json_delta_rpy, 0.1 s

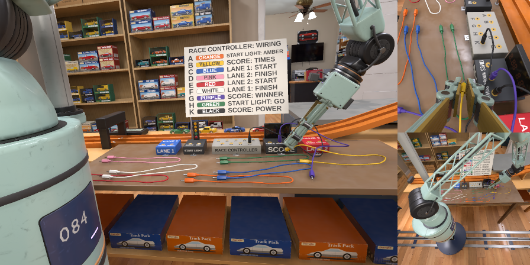R 587 482 60, -56 8 -82, 19 98 -4, 11. Base. Camera 414 -307 303, -17 95 -25, 98 16 -7

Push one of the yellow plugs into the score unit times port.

{"arm": {"position": {"x": -8.5, "y": 1.2, "z": 7.0}, "rotation": {"roll": -0.9, "pitch": -4.7, "yaw": 0.8}, "grip": 0.00}}
